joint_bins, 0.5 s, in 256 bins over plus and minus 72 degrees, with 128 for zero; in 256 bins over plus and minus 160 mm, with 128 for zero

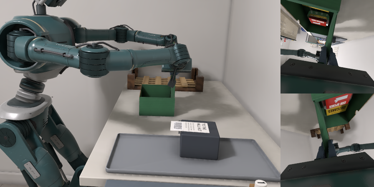R joints 85 28 -85 63 -38 62 -72, 583 -19 179, -3 88 -47, -100 -3 1, 9. L joints 90 39 -95 66 -27 63 -81, 580 108 175, 1 -88 -47, 100 1 1, 7. Torso joints 382. Base. Camera 519 -1149 410, -6 96 -28, 100 7 2

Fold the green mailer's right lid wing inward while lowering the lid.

123 149 125 174 110 86 110 1 120 151 133 171 113 89 102 0 129 128 128 128
